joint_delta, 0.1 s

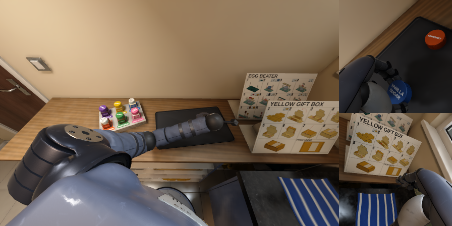R joints 58 105 -32 132 -86 73 -146, 379 -382 369, 0 0 -100, 100 0 0, 96, tips 15 -12 123, 21 106 124, 4 106 125, -13 107 122, -28 104 102. L joints 30 8 -45 97 -9 -101 70, 544 78 52, 1 0 -100, -86 -51 -1, 38, tips 15 -19 124, 24 -71 125, 6 -72 125, -10 -40 59, -21 -40 53. Torso joints 837. Base. Head 34 50. Camera 114 41 634, 53 35 -77, 55 -83 0

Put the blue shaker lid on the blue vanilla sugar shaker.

R500501499500500499500500 L471556549570502447517485t502472492i498514497m500514495r500499499l500499498 E500500
